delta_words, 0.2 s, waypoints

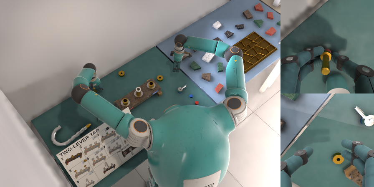R 238 1433 1096, 0 100 1, -10 1 -100, 53, tips 0 -35 145, 12 34 146, -12 35 147. L -273 1523 958, 1 100 0, 100 -1 -2, 12, tips 0 15 145, 12 -14 146, -12 -14 146. Base. Camera 1545, 1 85 53, 100 -1 0

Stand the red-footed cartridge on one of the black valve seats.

R right 0 open 1t500500500i500500500m500500500 L up 1 close 12t500488495i500508496m500508497 B500500500
